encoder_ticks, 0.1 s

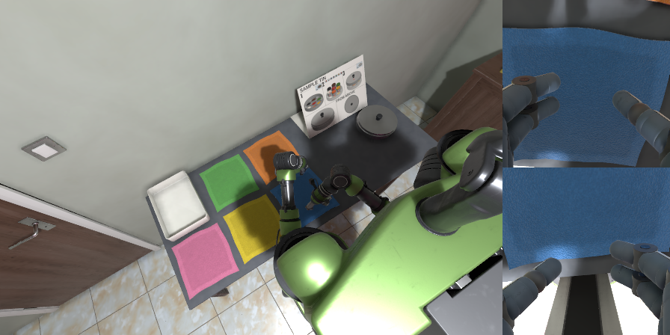R joints -27 -21 136 35 -93 126, 286 -45 881, 0 0 -100, 0 -100 0, 42, tips 0 -30 145, 12 28 147, -12 29 147. L joints -28 9 106 34 -94 127, 453 -46 881, -1 1 -100, 0 -100 -1, 46, tips 0 32 146, 12 -30 146, -12 -31 147. Torso joints 614. Base. Camera 69 300 1980, 44 -15 -89, -50 -86 -10
1737,1813,3596,2442,987,3486,42,0,-30,145,12,28,147,-12,29,147,1729,2153,3256,2438,981,3497,46,0,32,146,12,-30,146,-12,-31,147,614,0,0,2048

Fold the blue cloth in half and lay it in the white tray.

1733,1804,3566,2439,1020,3467,42,0,-31,145,12,28,147,-12,28,147,1731,2143,3234,2438,1006,3478,39,0,29,146,12,-28,147,-12,-29,147,614,0,0,2048
